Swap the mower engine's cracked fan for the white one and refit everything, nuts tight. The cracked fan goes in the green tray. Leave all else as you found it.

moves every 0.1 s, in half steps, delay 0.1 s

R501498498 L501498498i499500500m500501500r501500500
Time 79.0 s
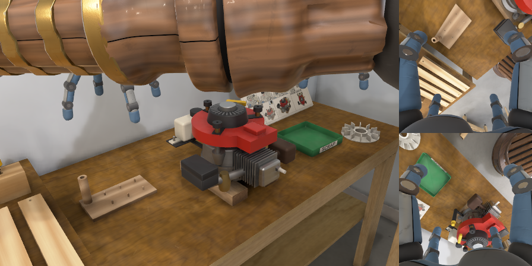C526 R588573482500600500417500444195t500390679i609500679m500609679r391500679e687524459 L443568433500600500583500556196t500610679i610500679m500390679r390500679e427509330

R494498498500504500500t500506500i494500500m500494500r506500500 L508500501500522500500t500494500i494500500m500506500r506500500
R487500500500512500500t500512500i489500500m500489500r511500500e488482511 L523502508500558500500t500488500i488500500m500511500r512500500
R483500501500518500500t500511500i489500500m500489500r511500500e485472514 L532504513500580500500t500489500i489500500m500511500r512500500
R481500500500518500500t500508500i489500500m500489500r511500500e485472514 L534504513500586500500t500491500i489500500m500511500r511500500
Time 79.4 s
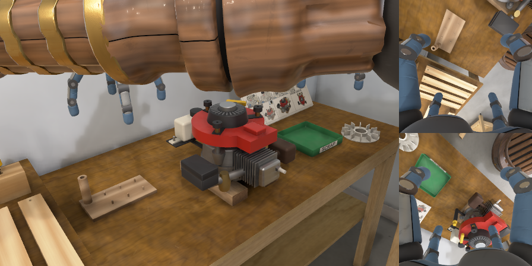C526 R586573483500600500414500449181t500400679i601500679m500601679r399500679e686523460 L446568434500600500595500530182t500601679i600500679m500399679r400500679e428509331

R481500500500518500500t500506500i489500500m500489500r511500500e483476513 L534504511500586500500t500494500i489500500m500511500r511500500
R481498500500518500500t500505500i489500500m500489500r511500500e479478514 L534502511500586500500t500495500i489500500m500511500r511500500
R479500501502520501500t500506500i489500500m500489500r511500500e479472514 L534502511500586500500t500494500i489500500m500511500r511500500
R473500504502526501500t500507500i489500500m500489500r511500500e476472515 L534504511501586498500t500493500i489500500m500511500r511500500
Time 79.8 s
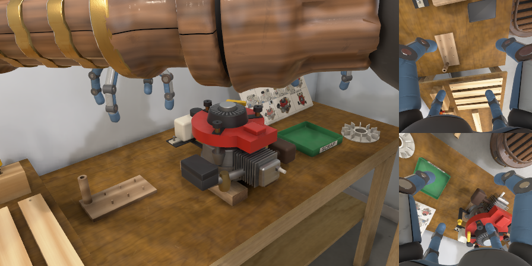C526 R581573483500600500408500462160t500408679i587500679m500587679r413500679e683517463 L454569437500600499593500464160t500592679i587500679m500413679r413500679e429508336

R470500503500528500500t500508500i489500500m500489500r511500500 L534504511501586498500t500492500i489500500m500511500r511500500
R468500502499528502500t500508500i489500500m500489500r511500500 L534504513500586500500t500492500i489500500m500511500r512500500e511502525
R467500504499530502500t500508500i489500500m500489500r511500500 L534502513502586501500t500491500i488500500m500512500r512500500e511494529
R470500503502530501500t500509500i489500500m500489500r511500500 L534502511500586500500t500491500i488500500m500512500r512500500e511496525
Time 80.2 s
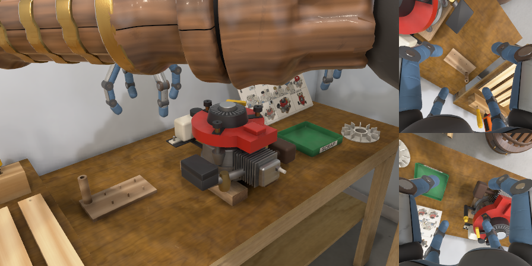C526 R575574485500600499401500483137t500418679i574500679m500574679r426500679e678514466 L461570441500600500550500414137t500582679i574500679m500426679r427500679e431508340

R470502503502528501500t500509500i488500500m500488500r512500500 L534504511500586500500t500491500i488500500m500512500r512500500e513500530
R468500502500528500500t500509500i488500500m500488500r512500500 L534504513500586500500t500491500i488500500m500512500r512500500e513502525
R470502503500530500500t500510500i488500500m500488500r512500500 L532504511501586498500t500489500i488500500m500512500r512500500e511502523
R467502504502530501500t500511500i487500500m500487500r513500500 L534504511501586498500t500488500i488500500m500512500r512500500e511500523
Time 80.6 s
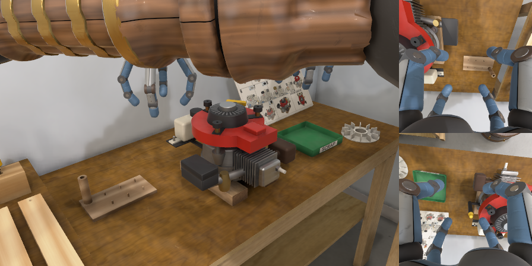C526 R568574486500600500400500506111t500429679i560500679m500560679r440500679e671514468 L469571444500600500485500401110t500570679i559500679m500440679r441500679e433507345

R468502502500530500500t500512500i487500500m500487500r513500500 L534504513500586500500t500488500i487500500m500513500r513500500e515502530
R470500503500528500500t500513500i487500500m500487500r513500500 L534502513500586500500t500487500i487500500m500513500r513500500e516504528
R470500503502528501500t500513500i487500500m500487500r513500500 L534502513500586500500t500487500i487500500m500513500r513500500e515498526
R468500502502530501500t500513499i487500499m500487499r513500499 L534504511502586501500t500487500i487500500m500513500r513500500e515500526
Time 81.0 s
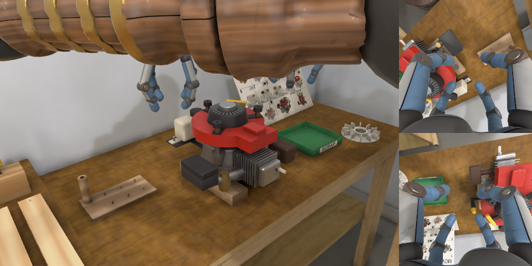C526 R561575488500600500404500529080t500445679i545500679m500545679r455500679e664515470 L476572448500600500427500432079t500554679i544500679m500456679r456500679e436507350

R470502503500530500500t500513499i486500499m500486499r514500499 L534504511502586501500t500487500i487500500m500513500r513500500e515502526
R469500505500528500500t500513500i488500500m500488500r512500500 L532500513500586500500t500487499i492500499m500508499r506500499e517502527
R470500503500528500500t500512500i495500500m500495500r505500500 L532502511500586500500t500487499i493500499m500507499r507500499e517502527
R470500503502528501500t500512500i496500500m500496500r504500500 L534504511500586500500t500490499i498500499m500502499r502500499e518504527
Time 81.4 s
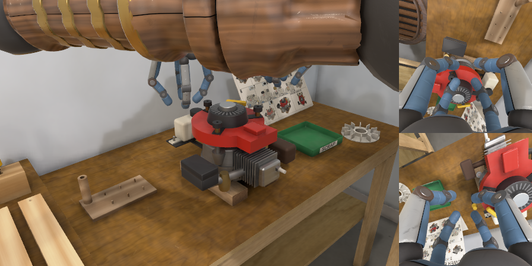C526 R554576489501600499413501550048t500462679i530500679m500530679r470500679e657516472 L484573451500600500400500492049t500537679i531500679m500469679r469500679e439507355

R473502499501524503500t500503499i494500498m500494498r506500498 L534504511500586500500t500495497i488500495m500512495r512500495e518504527
R479498501501520503500t500509495i481500491m500481491r519500491 L534502511503586499500t500499500i498500500m500502500r502500500e518502527
R485500499500516500500t500504500i501500500m500501500r499500500 L534504511502586501500i500500501m500500501r500500501e516504522
R484498499500514500500t500507498i493500497m500493497r507500497 L534502513502588501500t500491497i489500495m500511495r511500495e522500530
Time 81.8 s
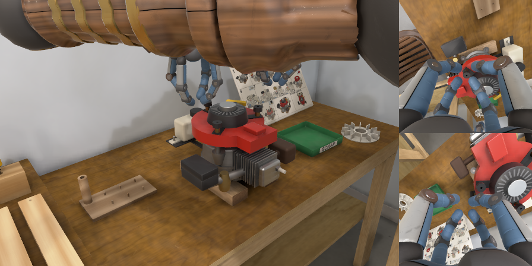C526 R548576490500600500424500565026t500472676i518500675m500518675r482500675e651516473 L491575454500600500417500556036t500530677i525500677m500475677r475500677e442507360

R484500499500514500500t500513494i485500491m500485491r515500491 L534504511500588500500t500500501i502500501m500498501r498500501e520500528
R485498501502514501500t500499502i506500503m500506503r494500503 L534502513500586500500t500500501i499500500m500501500r501500500e522500528
R490500499502510501500 L532504511500584500500t500493497i490500495m500510495r510500495e521506526
R494498498 L530502510501580498500t500499501i504500502m500496502r496500502e521504526
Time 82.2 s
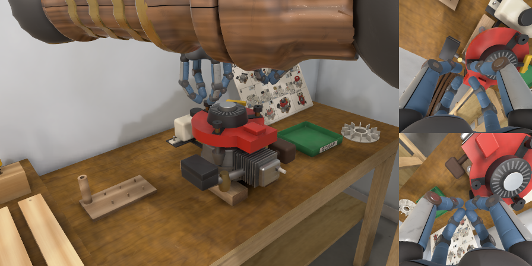C526 R545577491500600500431500573019t500478676i517500674m500517674r483500674e648516474 L499576457500600499470500595032t500528678i523500677m500477677r477500677e447506366

L521502507501558498500t500497499i498500499m500502499r502500499
R499496496500500500500 L508500501502524501500t500504503i510500505m500490505r490500505
L501498496502504501500
Li506500502
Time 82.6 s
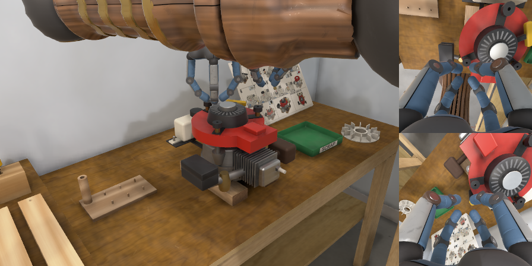C526 R545576491500600500432500573034t500473679i527500679m500527679r473500679e647516474 L503577459500600500504500600030t500526678i523500678m500476678r477500678e449506369

hold
Li501500500m500499500r499500500
hold
R501496496 L499498496
L500496494
hold
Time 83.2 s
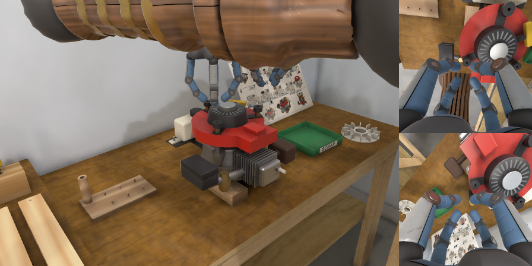C526 R545576491500600500432500573034t500473679i527500679m500527679r473500679e647516474 L503576459500600500504500600035t500527679i527500679m500473679r473500679e449506369

hold
hold
R497498495 L499500496
R499498491 L499500491 B502500499
R498498487 L498498487 B504499498
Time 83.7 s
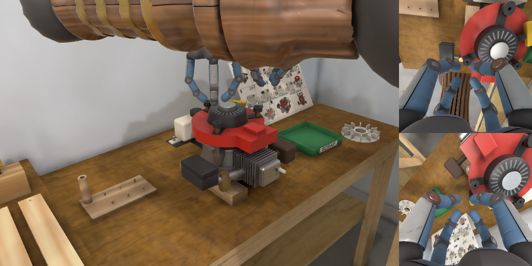C526 R544576490500600500432500573034t500473679i527500679m500527679r473500679e647516474 L503576458500600500504500600035t500527679i527500679m500473679r473500679e449506369

R496498486 L499498485 B505498498
R497500484500498500500 L497500482500498500500 B506498497
R497498478 L497498476 B508498496
R496498473 L498498472 B510497496
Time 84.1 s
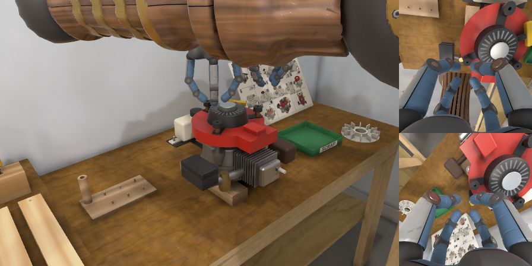C526 R545576490500600500432500573034t500473679i527500679m500527679r473500679e647517475 L503576458500600500504500600035t500527679i527500679m500473679r473500679e447506370

R494498473500498500500 L497498470500498500500 B511497495
R494498471 L498500468 B512497494
R496498467500498500500 L497498463498498499500e485496481 B513497494
R494498465500496500500e491498501 L497498461498496499500 B513496494
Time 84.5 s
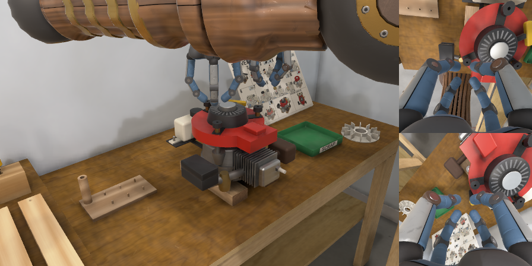C526 R545576490500600500432500574034t500473679i527500679m500527679r473500679e648518479 L503576458500600500504500600035t500527679i527500679m500473679r473500679e443507373

R494498465 L497498461 B514496494
R494498463500498500500 L498498458500498500500 B515496493
R494500463498498499500 L496500457500498500500 B515495493
R494498463498496499500 L497500460501496498500 B515495493
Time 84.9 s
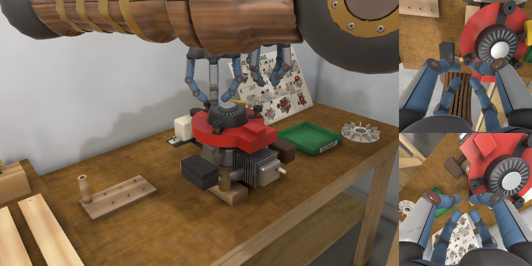C526 R545576490500600500432500574034t500473679i527500679m500527679r473500679e648518484 L503576458500600500504500600035t500527679i527500679m500473679r473500679e438506376

R494498463 L497498460 B516496493
R494498461500498500500 L497498458498498499500 B516496493
R493498463500496500500 L496498460498498499500 B515496493
R495498464 L497498462498498499500 B514496493
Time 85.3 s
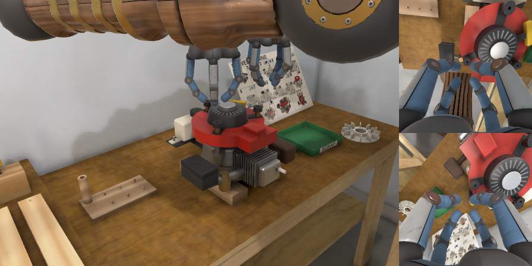C526 R545576490500600500432500573034t500473679i527500679m500527679r473500679e648519490 L503576458500600500504500600035t500527679i527500679m500473679r473500679e433507381

R496498466500498500500 L499498463500498500500 B513496494
R496498468500498500500e487498503 L500500465500498500500e492498482 B512496494
R496498472e485494503 L497498468 B512497494
R498498475500498500500 L499498471498498500500 B511497495
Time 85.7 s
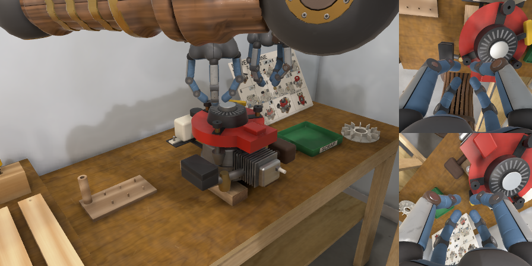C526 R545576490500600500432500574034t500473679i527500679m500527679r473500679e648519495 L503576458500600500504500600035t500527679i527500679m500473679r473500679e429507385

R495500476 L498500475 B509498496
R496500481500498500500 L497500479500498500500 B508498497
R498498483 L498498481 B506498497
R499498485 L499498485 B505498498
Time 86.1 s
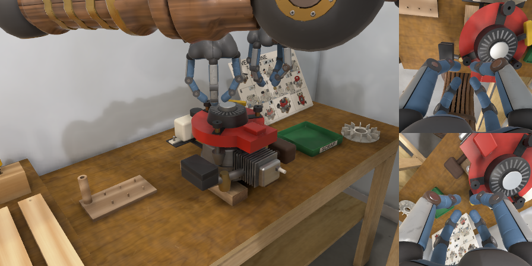C526 R545576490500600500432500573034t500473679i527500679m500527679r473500679e648519499 L503576459500600500504500600035t500527679i527500679m500473679r473500679e426507388

R500498490 L502498490 B503499498
L501498494
hold
hold
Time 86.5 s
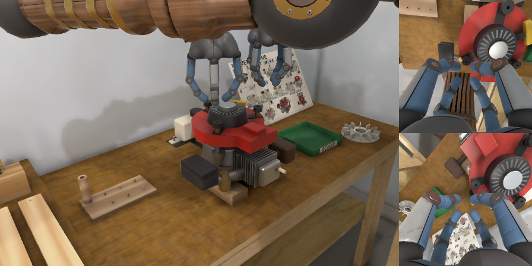C526 R545576490500600500432500574034t500473679i527500679m500527679r473500679e648519500 L503576459500600500505500600035t500527679i527500679m500473679r473500679e426508389

hold
hold
R490514490500502500500 L502518498500502500500
R478532479500504500500 L504536499500504500500
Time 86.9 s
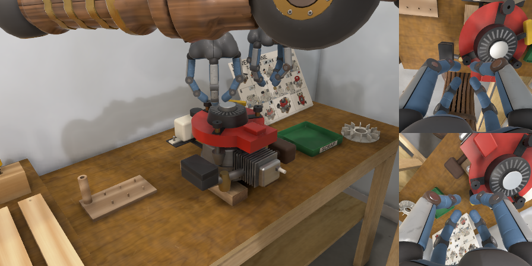C526 R545576490500600500433500574034t500473679i527500679m500527679r473500679e648519500 L503577458500600500505500600035t500527679i527500679m500473679r473500679e426508389

R471542473500504500500 L507548497500504500500
R471544473500506500500 L507550497500504500500
R478544477 L505544497500504500500
R487540485e484520497 L502536498
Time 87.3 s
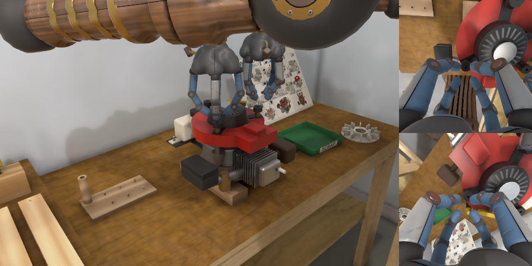C526 R539586485500600500435500576034t500473679i527500679m500527679r473500679e642525500 L504587458500600499508501600035t500527679i527500679m500473679r473500679e427514389

R494538490e495518497 L503532497
R499532496t500503500i497500500m500497500r503500500e499520496 L503528497t500497500i497500500m500503500r503500500
R502520498t500509500i492500500m500492500r508500500e498510498 L502518498t500491500i492500500m500509500r509500500
R502508500t500504499i496500499m500496499r504500499e496502499 L500506500t500495499i496500499m500504499r504500499
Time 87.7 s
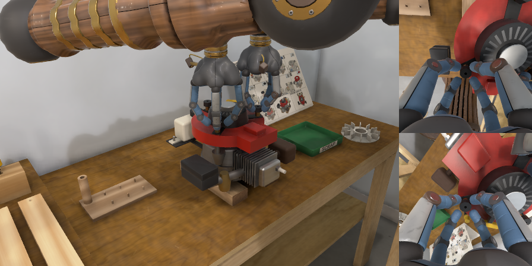C526 R537594484500600500436500576031t500475679i525500679m500525679r475500679e640529499 L505595458500600499508501600032t500525679i526500679m500474679r474500679e427518389

R500500498500502500500t500511494i484500492m500484492r516500492e498504500 L500502498t500493496i489500494m500512494r511500494
R500500498t500519488i472500482m500472482r527500482 Lt500485490i477500486m500523485r523500485
Rt500525484i464500475m500464475r536500475 Lt500476485i466500478m500534477r534500477
R500498498500492500500r534500476 L500496498502494500500t500476485i466500477m500534477r534500477
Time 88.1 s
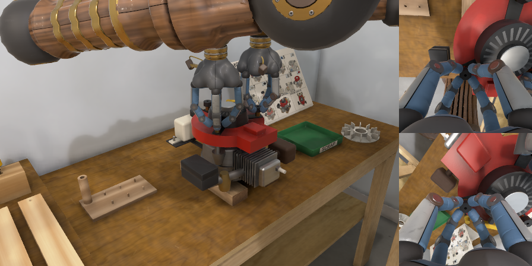C526 R537595484500600500436500577021t500479678i521500678m500521678r479500677e640530499 L505595459500600500508500600022t500521677i521500677m500479677r479500677e427519389

R500496498502460500500 L500496498502462500500e503502503
R500496498502428500500i467499477 L500496498500428500500
R502496498500412500500m504467477r534504477 L500496498500412500500m497532478r532503478
R502496498500410500500i468495478m506467477e499474506 L500494498500408500500i467496478e502522498
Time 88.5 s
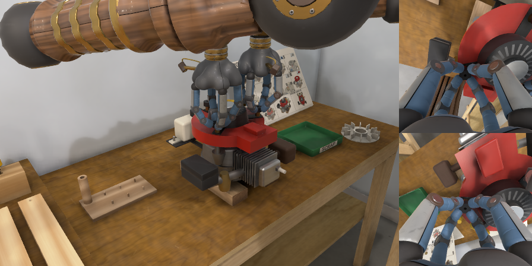C526 R537595484500600500412500548019t500481677i519503677m496520677r480497677e640528499 L505596459500600500471500596020t500520677i520503677m503480677r481497677e427520389

R502496500500410500500 L500496498500410500500
R500496500500410500500 L501496496500410500500m495532478r531505479
R500496498500410500500i468494478m507467477r534506477e497476505 L501494496500410500500e505524497
R500496498500408500500 L500496498500410500500i467495477m495532478r531506478
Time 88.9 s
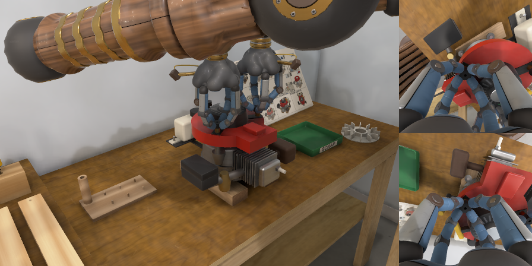C526 R537595484500600500402500480019t500480677i519503677m496519677r480497677e640523500 L505595459500600501416500555020t500520677i520503677m503480677r481498677e428526388

R500496498500408500500 L501496496500408500500
R500496498500410500500i467494477r533507477e493476505 L501496496498408500500e508522502
R500496498502410500500 L500496498498410500500i467494477m494532478r531507478
R500496498502410500500 L503496497498410500500
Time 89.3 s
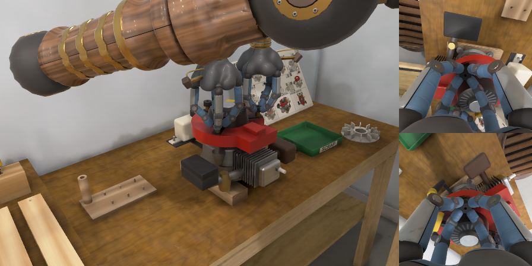C526 R537595484500600500438500421019t500481677i519502677m498520677r480498677e640517501 L505595459500600501401500488020t500520677i520502677m502480677r481498677e429532387

R500496498500410500500e493482503 L503496497500410500500
R500496498500410500500i467493477m507467477r533507477 L502496498500410500500
R500496498500408500500 L500496498500410500500e512528501
R500496498500408500500 L500496498500408500500
